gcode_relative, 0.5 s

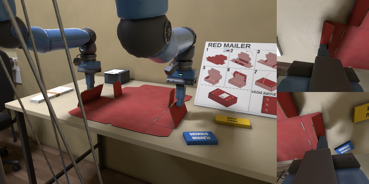R 459 -208 69, 0 -1 -100, -1 -100 1, 0. L 463 206 69, 0 1 -100, -1 -100 -1, 0. Base. Camera -215 -384 325, 85 44 -30, 46 -89 0

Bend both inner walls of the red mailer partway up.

T1 G91 G1 X0.0 Y11.3 Z-6.7
T2 G91 G1 X-0.5 Y-11.6 Z-6.9 A0.0 B0.0 C0.0 S0.1
